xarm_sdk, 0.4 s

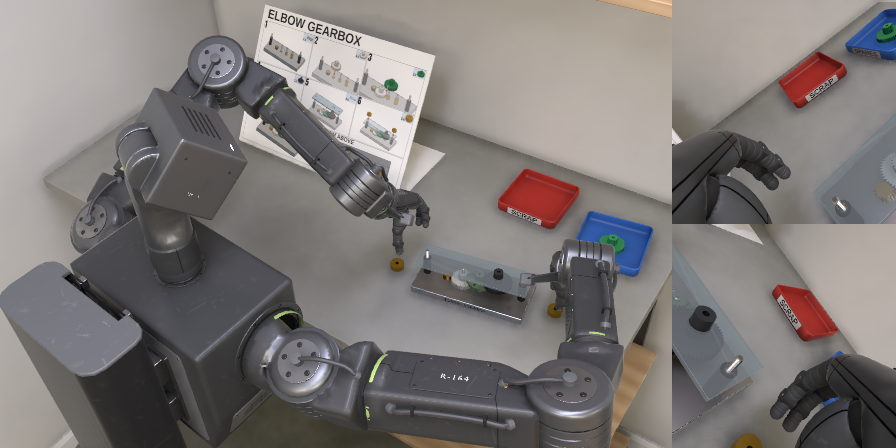R 532 -314 903, 0 1 -100, 85 53 0, 30, tips 13 18 104, 20 61 105, 5 60 105, -8 34 55, -18 33 50. L 464 -60 947, 3 -11 -99, -99 -13 -1, 64, tips 12 -1 105, 20 -78 105, 5 -78 105, -8 -34 55, -18 -33 49. Base. Camera -303 -671 1909, 51 52 -69, 66 -75 -8
right.set_servo_cartesian([532.5, -314.1, 903.0, 179.8, -0.4, 122.3])
right.set_gripper_position(313)
right.move_thumb(12.8, 18.1, 104.5)
right.move_index(19.8, 60.7, 105.0)
right.move_middle(5.1, 60.1, 105.0)
right.move_ring(-8.1, 34.1, 54.9)
right.move_little(-17.9, 33.1, 49.8)
left.set_servo_cartesian([464.0, -60.5, 947.0, -179.3, -6.2, -82.8])
left.set_gripper_position(675)
left.move_thumb(12.5, -1.5, 104.7)
left.move_index(19.8, -78.2, 105.4)
left.move_middle(5.4, -78.0, 105.4)
left.move_ring(-8.3, -34.2, 55.2)
left.move_little(-18.1, -32.9, 49.5)
base.move(0.0, 0.0, 0.0)

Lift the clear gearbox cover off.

right.set_servo_cartesian([534.1, -321.4, 935.7, 179.7, -0.2, 128.7])
right.set_gripper_position(282)
right.move_thumb(12.3, 19.1, 104.6)
right.move_index(19.9, 59.1, 105.8)
right.move_middle(5.1, 59.4, 105.4)
right.move_ring(-8.1, 34.1, 55.5)
right.move_little(-17.7, 33.1, 49.8)
left.set_servo_cartesian([488.8, -146.6, 946.4, -179.7, -12.4, -75.7])
left.set_gripper_position(733)
left.move_thumb(12.6, 1.7, 104.6)
left.move_index(19.7, -80.3, 105.3)
left.move_middle(5.3, -80.4, 105.3)
left.move_ring(-8.3, -34.1, 54.5)
left.move_little(-18.1, -33.0, 49.6)
base.move(0.1, 0.0, 0.0)
